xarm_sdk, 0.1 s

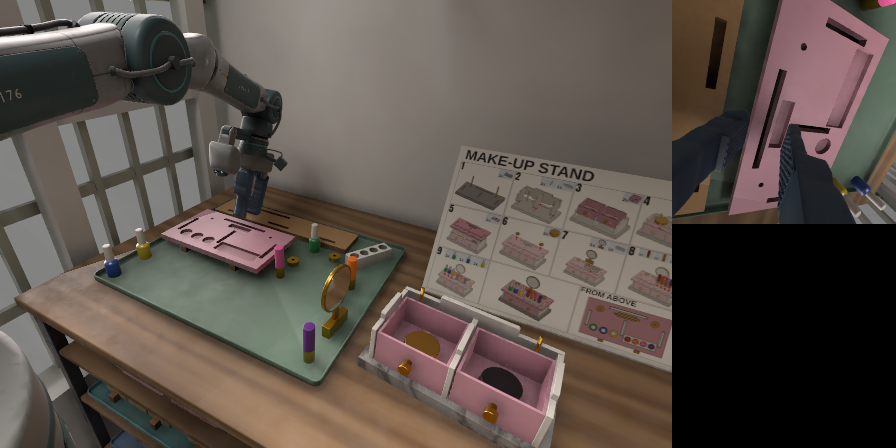R 667 206 71, -39 -3 -92, -92 -7 39, 34. Base. Camera 111 -376 483, 75 44 -49, 52 -85 4
arm.set_servo_cartesian([667.3, 206.3, 70.8, 157.0, 0.1, -85.9])
arm.set_gripper_position(324)
base.move(0.0, 0.0, 0.0)

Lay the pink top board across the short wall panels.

arm.set_servo_cartesian([667.5, 206.8, 64.6, 157.0, 0.1, -85.9])
base.move(0.1, 0.2, 0.0)
